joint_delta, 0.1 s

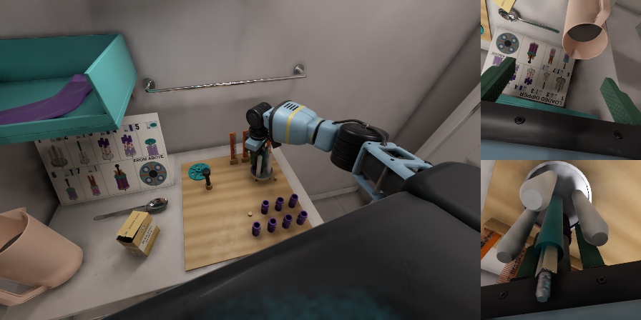R joints 78 31 -79 57 75 -81 -10, 577 -293 95, 1 0 -100, -59 81 -1, 37. L joints 95 76 -52 131 -88 103 -127, 355 348 431, 42 0 -91, 0 100 0, 110. Torso joints 515. Base. Camera 90 -30 642, 65 -26 -71, -37 -93 0

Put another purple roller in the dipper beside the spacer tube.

B500500500
